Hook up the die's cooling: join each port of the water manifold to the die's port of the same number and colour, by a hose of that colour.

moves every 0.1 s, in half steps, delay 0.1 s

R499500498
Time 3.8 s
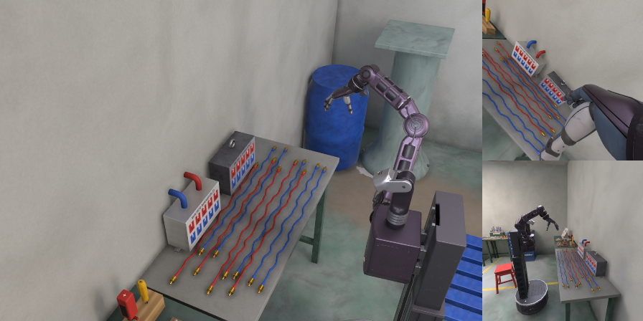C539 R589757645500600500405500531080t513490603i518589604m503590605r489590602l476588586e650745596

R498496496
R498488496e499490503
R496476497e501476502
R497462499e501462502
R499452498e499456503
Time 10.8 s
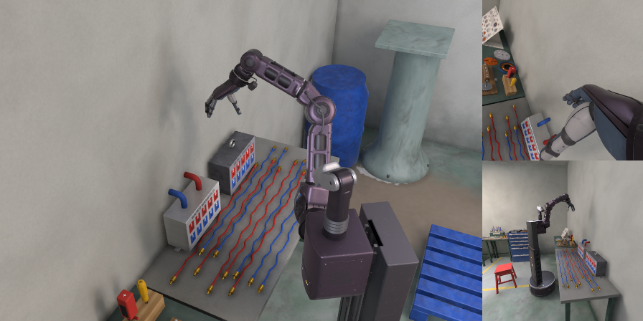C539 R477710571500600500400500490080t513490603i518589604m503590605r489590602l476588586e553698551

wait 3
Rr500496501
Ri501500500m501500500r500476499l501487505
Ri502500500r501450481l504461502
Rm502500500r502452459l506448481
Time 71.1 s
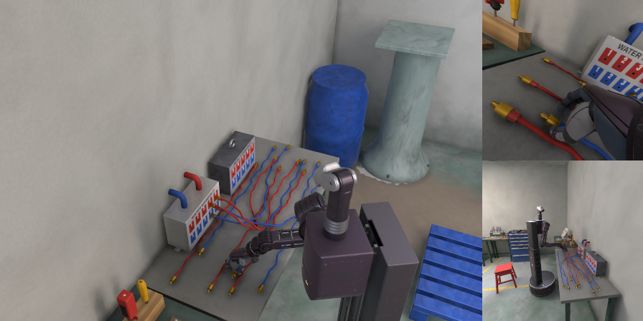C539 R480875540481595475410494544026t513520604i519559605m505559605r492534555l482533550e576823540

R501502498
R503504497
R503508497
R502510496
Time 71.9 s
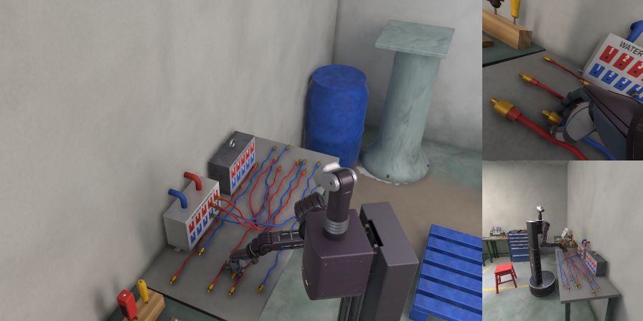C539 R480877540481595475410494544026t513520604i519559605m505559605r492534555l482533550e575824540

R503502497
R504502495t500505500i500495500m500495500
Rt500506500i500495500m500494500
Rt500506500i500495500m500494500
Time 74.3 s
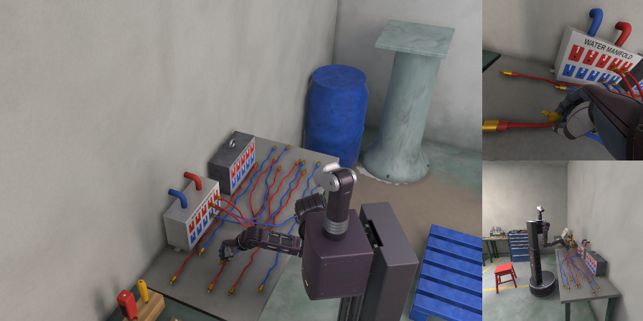C539 R470865547472594478442502582012t512526605i519552605m506550606r492535548l482534543e564833528

R476498546493540497500
R478500552494540498500t503516495i499490497m499493497r500501499l500501500
R483502556494540498500
R488502560494540498500
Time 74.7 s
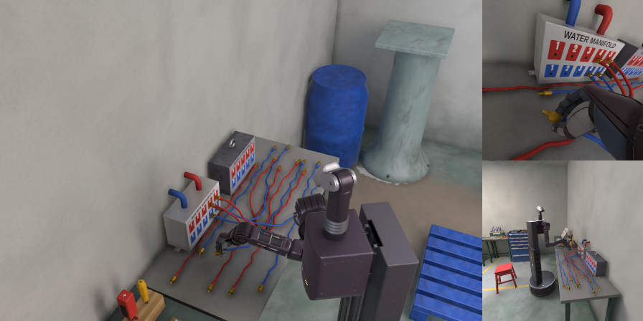C539 R466865557468593481466507594012t513526605i520552606m506550606r492536547l482535543e554835526

R491504561493540497500
R494504560493540497500
R498506562495540496500
R500506561495540496500t502518494
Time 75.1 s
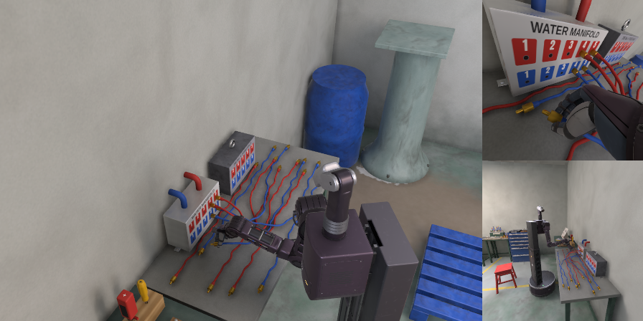C539 R464866570465593485493513599012t513526605i520552606m505550606r492536547l482536543e544836525

R503506560494540498500i498489496
R506504559494540498500t502516495e450490505
R507504555494540498500e436490488
R506502548493538497500t502518494e423490476
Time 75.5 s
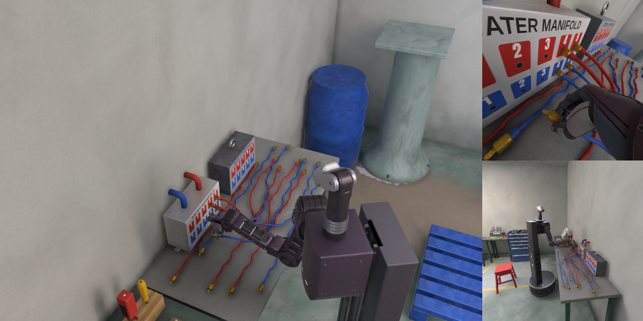C539 R464867582464593491520517596012t513526605i520552606m505550606r492536547l482536543e534835527

R504504541493538497500t502520493i498489496m500492496e421486477
R497502538495536496500t502522492i498488496m500491496e427478493
R487502536495532496500t502523491i498487495e435472510
R473500532498520499500m499491496e438470517
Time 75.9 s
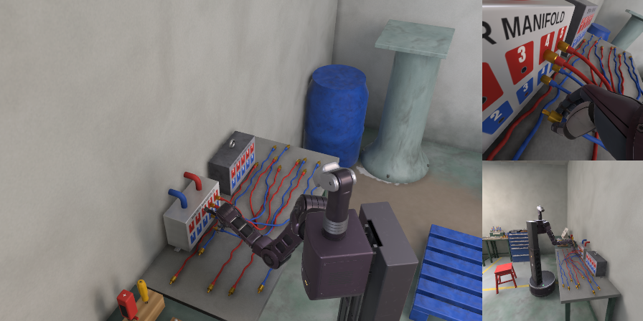C539 R464868591464593496544521587012t513526605i519552605m506550606r492536547l482536543e520832523

R462498528t502517494i499491497m499492496e442468514
R470496515500502500500
Rt502518494
Rt502517494
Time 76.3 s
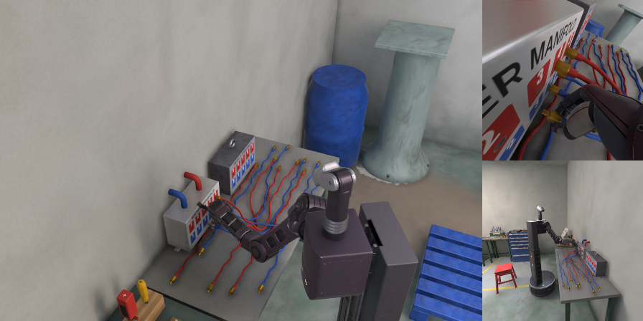C539 R458868596464593497549522584012t512526605i520552605m506550606r492536547l482536543e509826525

hold
hold
hold
R493500501
R487500505e481490503
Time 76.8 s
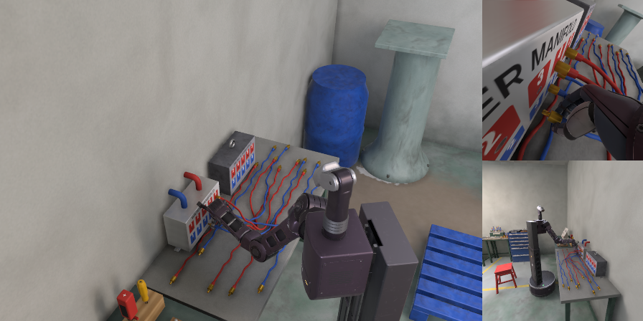C539 R459868596464593497549522584012t512526605i520552605m506550605r492536547l482536543e509826526

R484498506e475486502
R487498505e478488500
R490498504502498501500e488492502
R492498503503496503500e497496503
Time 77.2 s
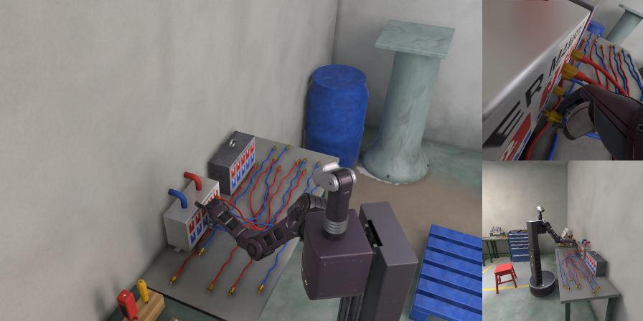C539 R456868597464593497549522584012t512526605i520552605m506550606r492536547l482536543e505824526

hold
Rt504519494i499491497m499490496
R496500498t505521493i499490497m499489495
Rt505523491i498488496
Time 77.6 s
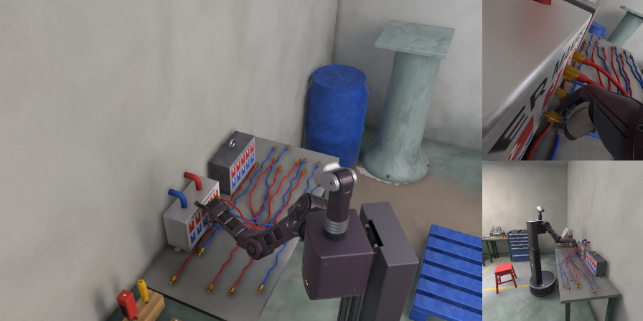C539 R455868598463593497548522585012t511526604i520551605m505551606r492536547l482536543e505824526

Rm500488494
R496498498500500500500t506528488i498486494m499486492r500500501
R487496499498504495500t509541475i496478489m498478487l500499501
R479494498497508492500t511548464i495473485m498474482e467474510
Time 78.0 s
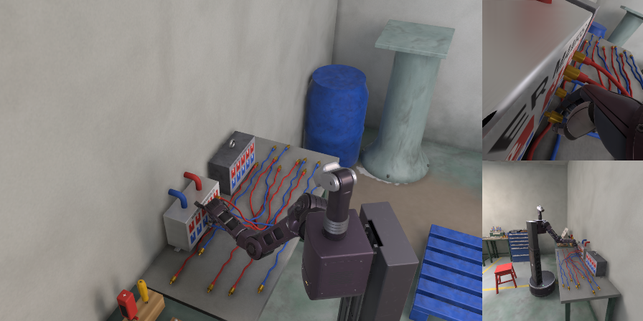C539 R455869597463593497548522585011t511527604i520551605m505550606r492536547l482536543e505824526

R476494496496506494500e465472507
R471494496m498473482l500500499e469476502
R471496497500500500500i495472485r500500499
R468496498
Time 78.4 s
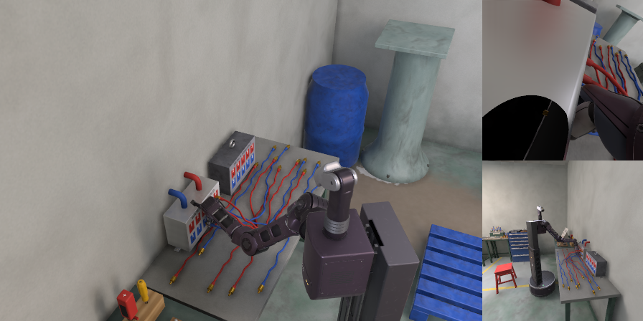C539 R453868598467594496552521582010t510528604i520552605m505551605r492536548l481535543e500820527

R464496498
R460496498
hold
hold
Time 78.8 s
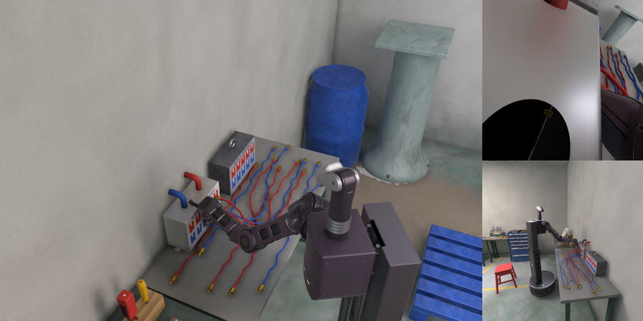C539 R452868598468595497553521582010t509530603i519553606m504552606r492536547l481535543e498817528

hold
R486498498t509536477i497476489m500477487
R500498500t503514495i499491498m500491497
R501500498t500499500i499501500m500501500e505508489
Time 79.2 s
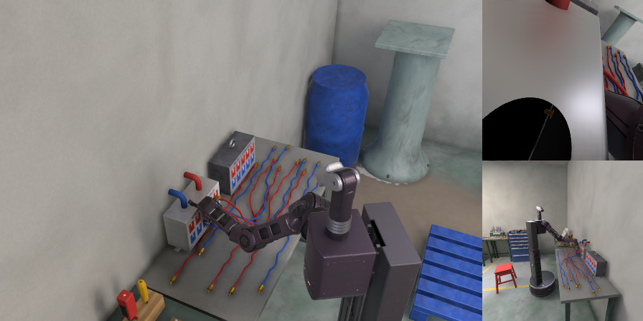C539 R452868598468595497553521582010t509531603i520554606m504553606r492536547l481535543e498817528

R500496496t499497500i498503500m500503500e497502488
R506478485t500496499i499504499m500504499e492502473
R513460475502494501500t502485500i500510498m501510498r500499503l500499503e490506457
R513454464504482502500t503488501m501509498e495510446
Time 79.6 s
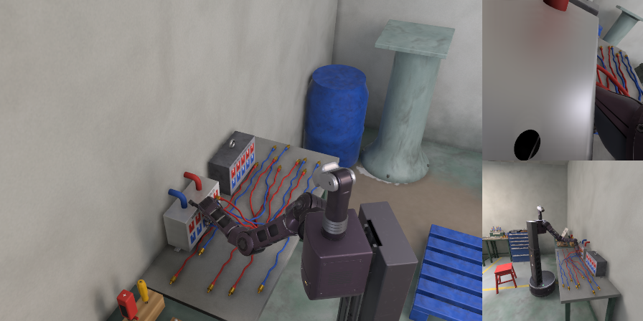C539 R452867597467594497552521583018t509528603i519559606m504559607r492536547l481535543e497819525

R507464457506470502500i501504499m502505498r500498506l501499505e505516448
R502474455506464502500i501498500m501499500l501500502
R498478454507462503500m500497501r500500503l500500501
R493480449507460503500i500497501m500497501r500500502l500500501
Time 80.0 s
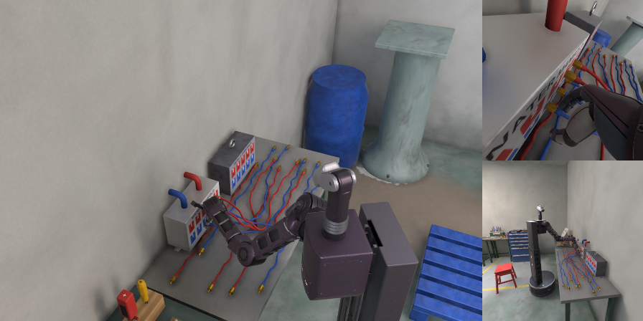C539 R453860590466594494537519591037t512516604i520565605m505566605r492534553l482533547e498822515

R488482445507460505500m500498500
R484486441505460504500i500499500r500500502l501499503
R483488438506462502500e533522477
R479490437507460503500e547528492
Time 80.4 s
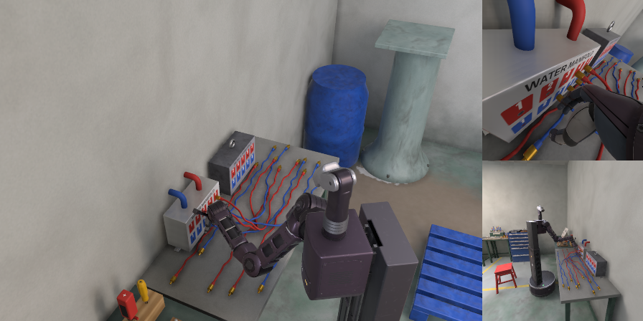C539 R451856580466594489511515598034t512516604i520562606m505563605r492534555l482533549e503826507

R478492434507460503500e550528499
R476494433505460504500e545522502
R474496433505462504500e543520507
R471500436507460505500e540518513
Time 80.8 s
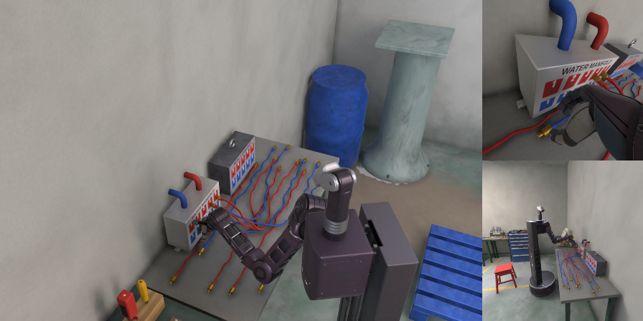C539 R447855567468594485485511598034t512516604i520562605m505563605r492534556l482533550e512831505

R470504437507460505500e531512509
R467506438505460504500
R467508440505462504500
R466512442507460503500e513506510
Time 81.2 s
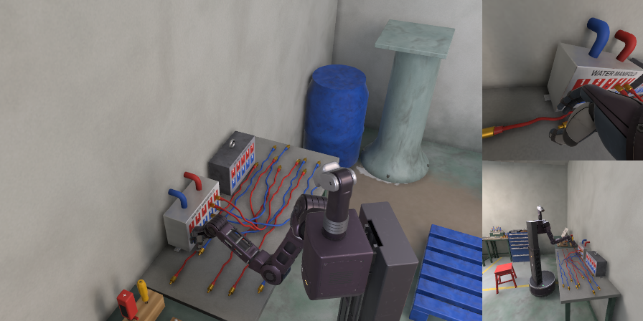C539 R441855555471594481459506591034t512516604i520562605m505563605r492534556l482533550e518833506

R464512446507460505500e519506532
R464516452507460505500e518504549
R466520457505462504500e515500556
R465524464506460502500e507496560
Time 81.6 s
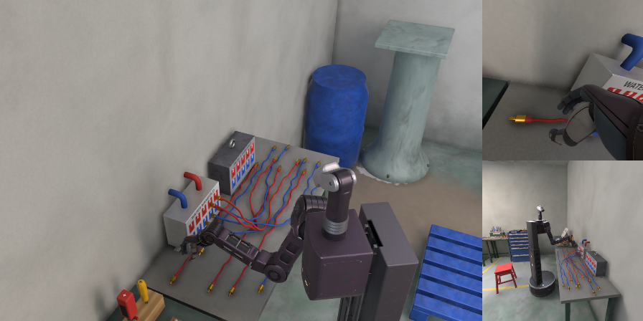C539 R434858544474594478436501577034t512516604i520562605m505563605r492534556l482533550e521834511

R464526467507460503500e500490561
R463530476507460505500e491486553
R464532483505462504500e484484543
R469532491503472503500
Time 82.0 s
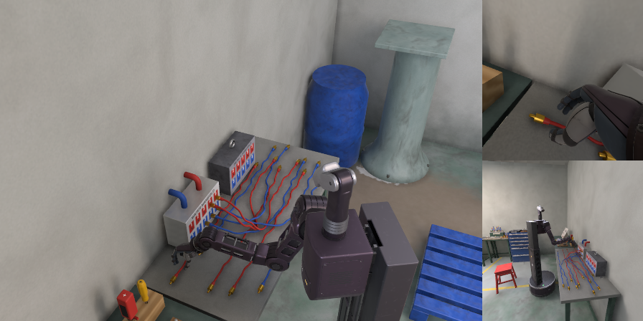C539 R427863538479595476418496557034t512516604i520562605m505563605r492534556l482533550e521833522

R475528498503482503500
R485518500
hold
R501500498500500500500
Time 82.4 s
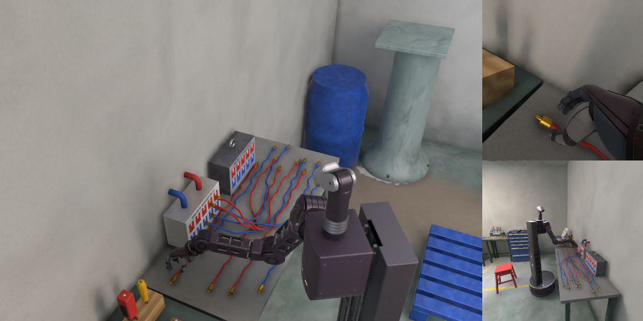C539 R422869537481595474411494544034t512516604i520562605m505563605r492534556l482533550e518830526

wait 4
R503498499
hold
hold
R501498498
hold
hold
R499512493
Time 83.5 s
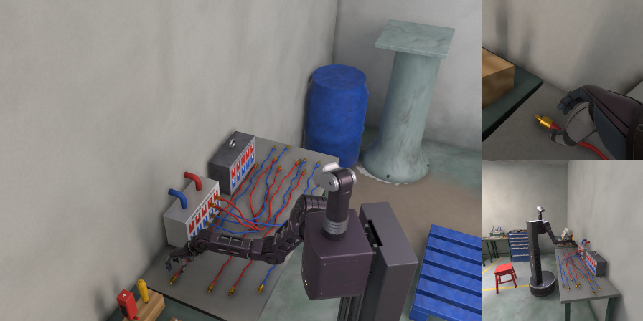C539 R422869537481595474411494544034t512516604i520562605m505563605r492534556l482533550e518830526

R496524490503500499500
R494532489
R495530491
R497526492
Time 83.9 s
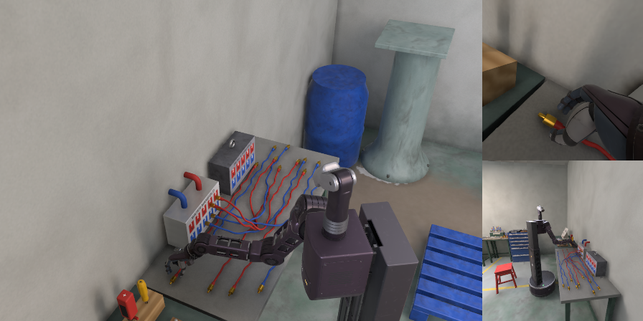C539 R421873536481595475410494544034t512516604i520562605m505563605r492534556l482533550e517830525

R499518493
R500510496
hold
Rt501501501
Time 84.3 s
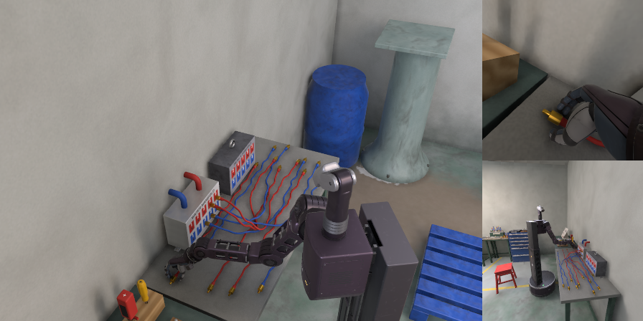C539 R421877535481595475411494544034t512516604i520562605m505563605r492534556l482533550e516830524

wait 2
R499500497t501505500i500495500m500495500
Rt500506500
Rt500506500i500495500m500495500
Rt500506500i500495500m500495500
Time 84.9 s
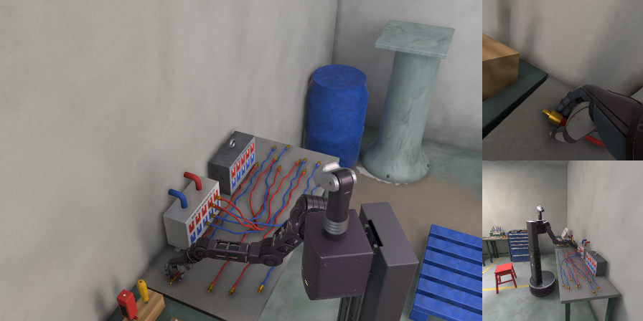C539 R420877535481595475410494544027t513519605i520559605m505559605r492534556l482533550e515830524

Rt500506500i500495500m500495500
Rt500506500i500495500m500495500
Rt500506500i500495500m500495500
Rt500501499i499500500m500494500
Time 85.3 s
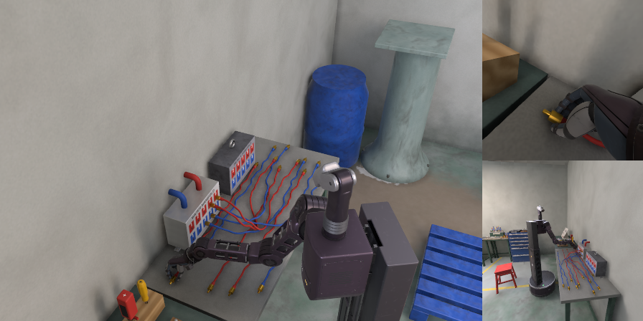C539 R420877535481595475411494544016t513525605i520554605m505554606r492534556l482533550e515830524

Ri500501500m500496500
Rt501512497i499494498m500496498r500500499l500500499
Rt502520494i499490497m500493496r500500497l500500498
Rt502525491i498488496m499490494
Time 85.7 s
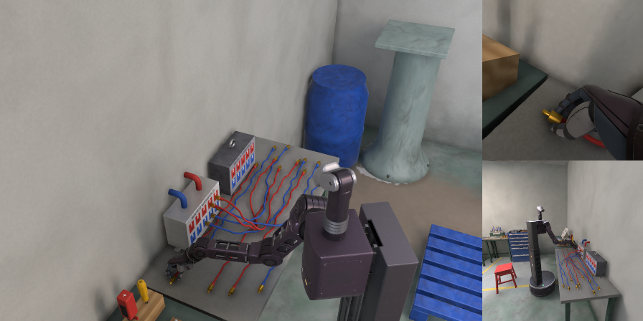C539 R420877535481595475411494544014t513525605i520553606m505551606r492534555l482533550e515830524

Rt502523491i498488496l501500498
Rr500500498l501500498
Ri498487496r500500498
Rr500500498l500500498
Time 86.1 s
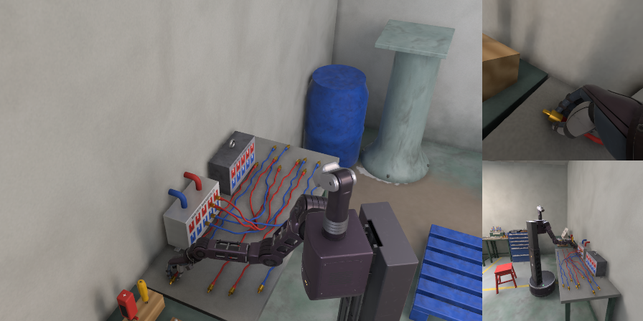C539 R420877535481595475411494544012t512528605i520553606m505551605r492534552l483533547e515830524

hold
R503498497r500500498l500500498
R520484489
R537468479500504500500r499500498l500501499
R544458473502518501500e548520483
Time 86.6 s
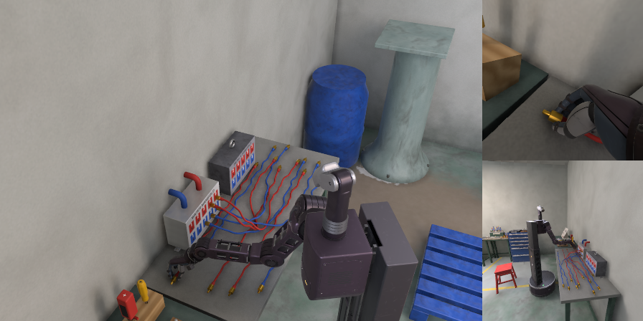C539 R423875533481595475411494544012t512527605i520553606m505551605r492534549l483533544e517831523

R541458476503532499500e543518481
R535464480503538499500r500501499l500501499e532512485
R531468489503542499500e524508489
R528470496504542500500e517504496
